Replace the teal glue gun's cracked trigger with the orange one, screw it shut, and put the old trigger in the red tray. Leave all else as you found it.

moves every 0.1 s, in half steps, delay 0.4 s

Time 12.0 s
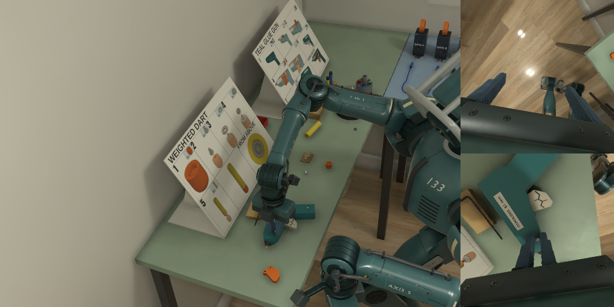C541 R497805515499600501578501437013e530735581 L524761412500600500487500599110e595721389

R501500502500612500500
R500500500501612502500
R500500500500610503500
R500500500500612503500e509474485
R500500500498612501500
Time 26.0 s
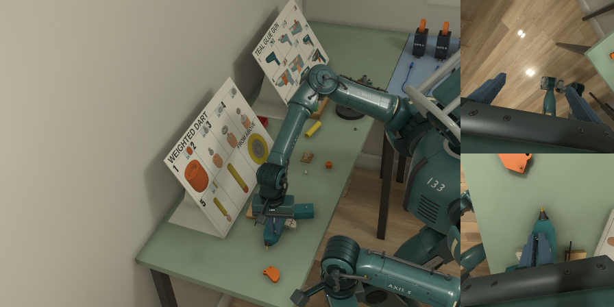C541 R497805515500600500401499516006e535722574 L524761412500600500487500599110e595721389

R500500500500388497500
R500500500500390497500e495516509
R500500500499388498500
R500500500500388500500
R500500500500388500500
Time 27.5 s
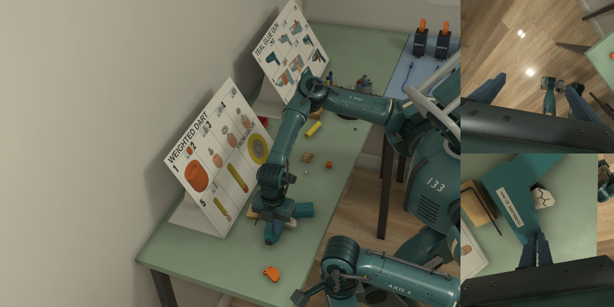C541 R497805515499600501594501465006e530736581 L524761412500600500487500599110e595721389

R500500500500388497500
R500500500500390497500
R500500500500388497500
R500500500500388500500
R500500500499388498500e498506501
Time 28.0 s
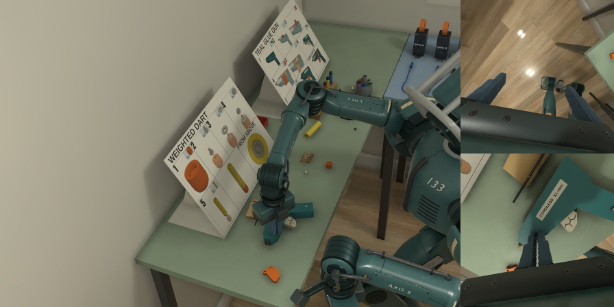C541 R497805515499600501579500561006e529740582 L524761412500600500487500599110e595721389

R500500500502390499500
R500500500502388499500
R500502500502388499500
R500502500502412499500
R502502499500456500500
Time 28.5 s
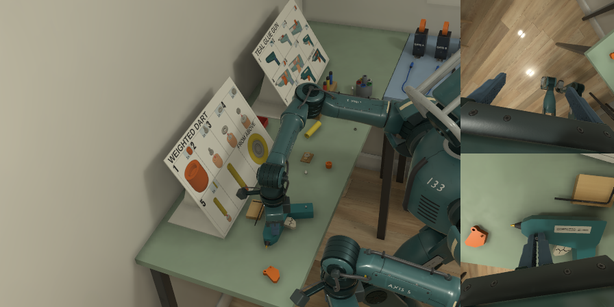C541 R497804515499600500490500600006e529743583 L524761412500600500487500599110e595721389

hold
R500502500
hold
R500500500500524500510
R500498500500568500507
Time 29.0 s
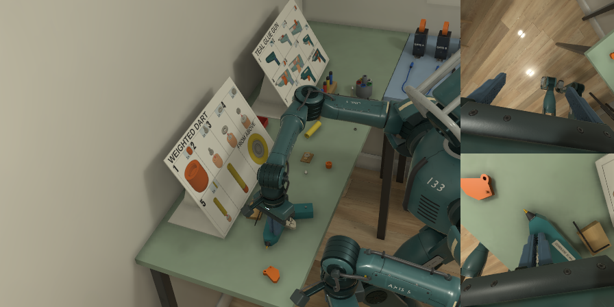C541 R497804515499600500428499570006e528746584 L524761412500600500487500599110e595721389

R500498500500600500500e502486496
R500498500498610501500
R500498500498610501500
R498500501498612501500
R498500501500612500500e502486496
R500500500501612502500
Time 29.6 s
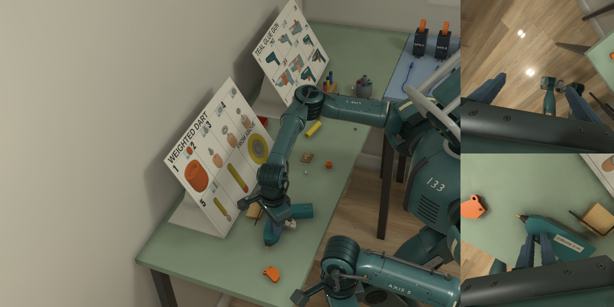C541 R497804515499600501462499593013e528744583 L524761412500600500487500599110e595721389

R500498500500612503500
R500500500498612501500
R500500500498614501500
R500500500498612501500e503482495
R500500500500612503500
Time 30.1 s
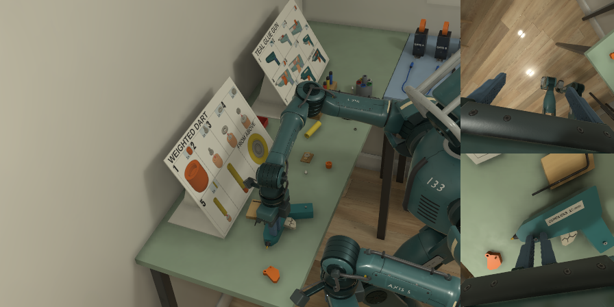C541 R497804515500600501559500581013e529741583 L524761412500600500487500599110e595721389

R500500500501612502500
R500500500500612500500
R500500500498612501500
R500500500500612503500e505480493
R500498500500612503500
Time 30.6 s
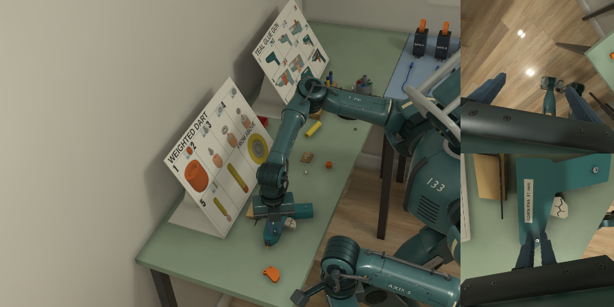C541 R497804515499600500600501493013e530738582 L524761412500600500487500599110e595721389

R500500500498612501500
R500500500498612501500
R500500500500612500500
R500500500500612500500e507476487
R500500500500612503500
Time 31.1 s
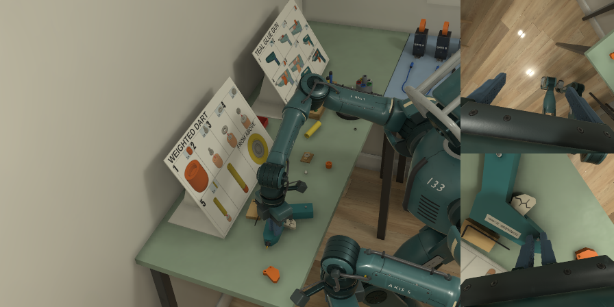C541 R497804515499600500546501411013e531734581 L524761412500600500487500599110e595721389

R500498500501612502500
R500500500500612500500
R500500500498612501500
R500500500498612501500
R500500500500612503500
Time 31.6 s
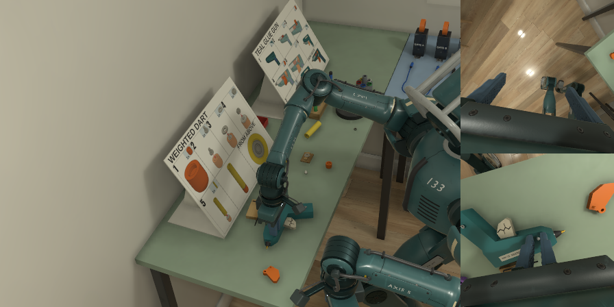C541 R497804515499600500449500414013e532728578 L524761412500600500487500599110e595721389

R500502500501586502487
R500502500500542500500
R498502501499486498500
R500500500499432498500
R500500500502400499500e493516511
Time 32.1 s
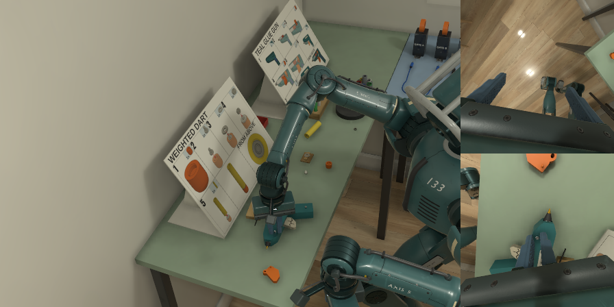C541 R497804515499600500400499499013e534723575 L524761412500600500487500599110e595721389

R500500500502390499500
R500502500502388499500
R500502500500388497500
R501502502500388497500
R501502502500388497500
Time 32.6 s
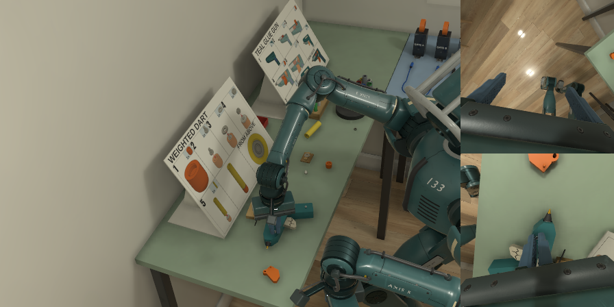C541 R497804515499600500403499476006e534725576 L524761412500600500487500599110e595721389

R500502500500388500500e495514507
R500502500500390500500
R500502500502388499500
R500502500500388497500
R501502502500388497500
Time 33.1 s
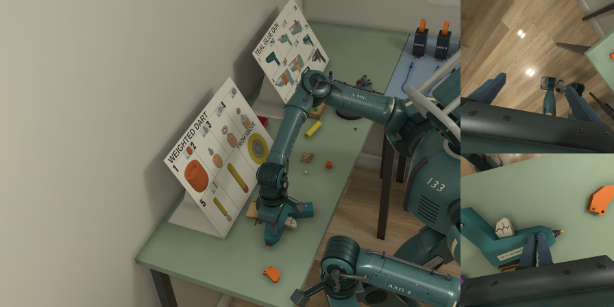C541 R497804515499600500470500405006e531731579 L524761412500600500487500599110e595721389

R501502502502388499500
R500502500502388499500
R500502500500388497500e498512504
R500502500499388498500
R500502500499388498500
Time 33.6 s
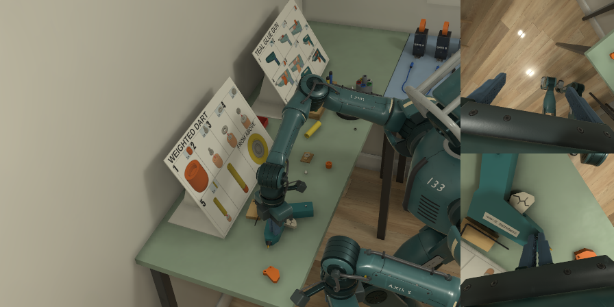C541 R497804515499600500565501424006e530735581 L524761412500600500487500599110e595721389

R500502500502388499500
R497502500502390499500
R497502500499388498500e497508500
R500502500500388497500
R500502500502388499500
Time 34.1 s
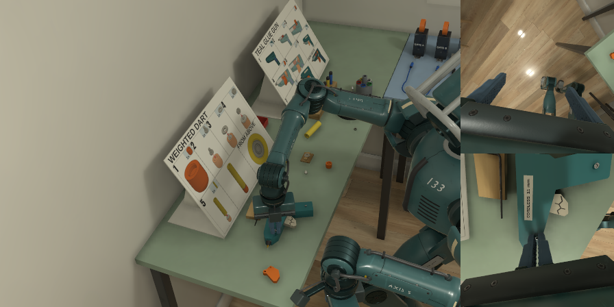C541 R498804515499600500599501515006e529739582 L525761412500600500487500599110e595721389

R500502500502388499500
R500502500499388498500
R502502499500388497500
R500502497500388497500
R500502497500388497500e499506498
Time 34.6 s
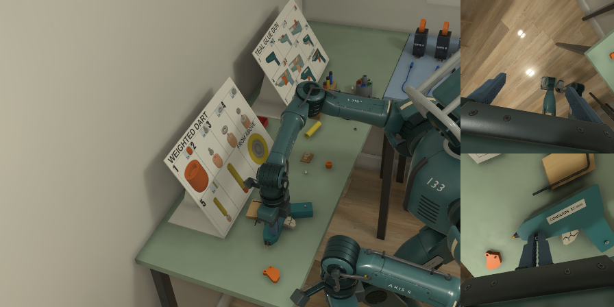C541 R497804515499600501540500592006e529742583 L524761412500600500487500599110e595721389

R500502500500412500500
R502502499500454500500
hold
hold
hold
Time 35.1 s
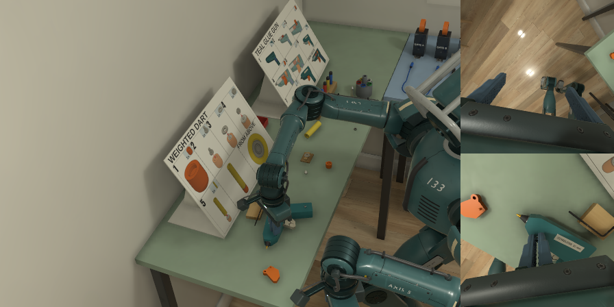C541 R497804515500600500444499583006e528745583 L524761412500600500487500599110e595721389

R500502500500500500510
R500502500500500500507
hold
hold
R500498500500524500500
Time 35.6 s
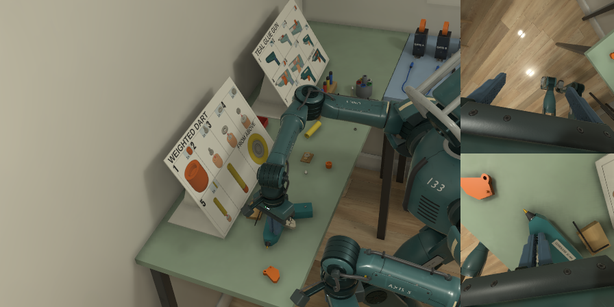C541 R497804515499600500428499569006e528745584 L524761412500600500487500599110e595721389

R500498500500566500500
R500498500500596500500
R499498498498606501500e503486500
R499498498498608501500
R500500500500608503500
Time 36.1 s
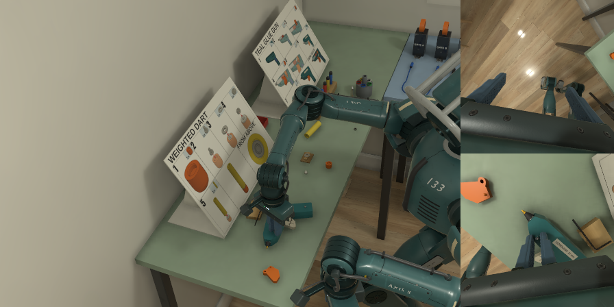C541 R497804515499600500437499578013e528745584 L524761412500600500487500599110e595721389

R500500500501610502500
R500500500500610500500
R500500500498610501500e503484497
R500500500498608501500
R500498500500608503500
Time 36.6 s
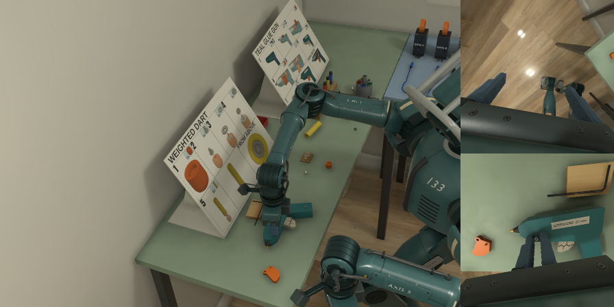C541 R497804515499600500528500596013e529743583 L524761412500600500487500599110e595721389

R500500500500608503500
R500500500498608501500
R500500500500610500500e503484495
R500500500500608500500
R500500500500608503500
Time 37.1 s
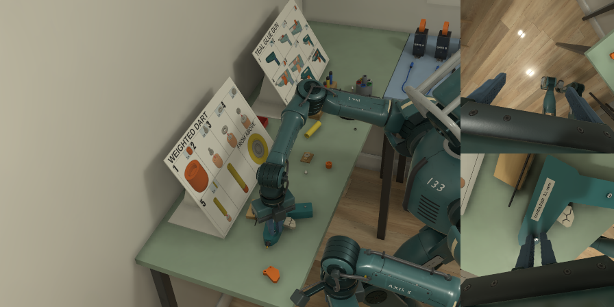C541 R497804515499600500596501529013e529740582 L524761412500600500487500599110e595721389

R501500502500608503500
R500500500498610501500
R500500500498608501500e505480491
R500500500500608500500
R500498500501608502500
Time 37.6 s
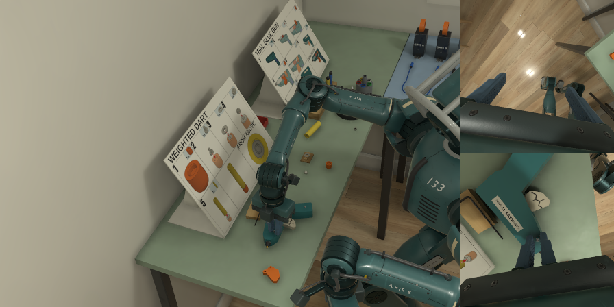C541 R497804515499600500577501437013e530736581 L524761412500600500487500599110e595721389

R500500500501608502500
R500500500498608501500
R500502500498610501500
R498502501500586500500e505482491
R500502500500544500500
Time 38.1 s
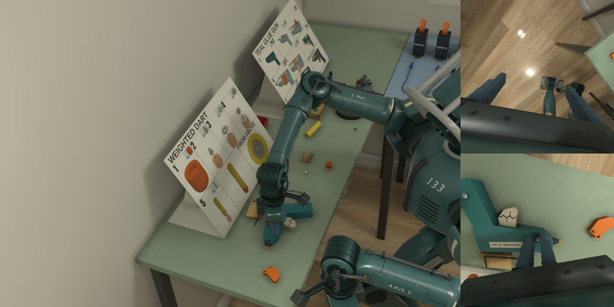C541 R497804515499600501490501400013e531732580 L524761412500600500487500599110e595721390

hold
hold
R500500500500498500487
hold
R500500500
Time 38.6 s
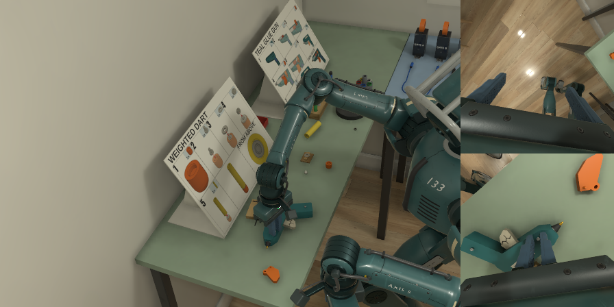C541 R497805515500600500429500430013e532728578 L524761412500600500487500599110e595721389

hold
R500500500500476500500
R500500500500436500500
R500500500500404500500
R500500500502392499500
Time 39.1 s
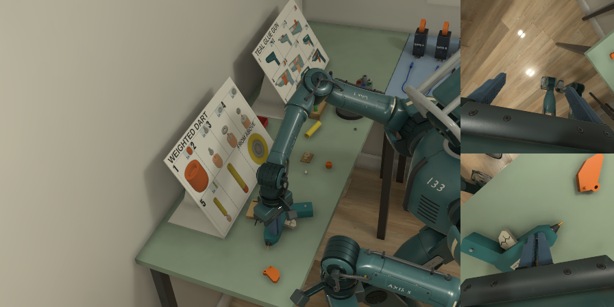C541 R497805515500600500429500429006e532728578 L524761412500600500487500599110e595721389

R500500500502392499500
R500500500500392497500
R500500500500392497500e497514505
R500500500500392500500
R500500500500392500500
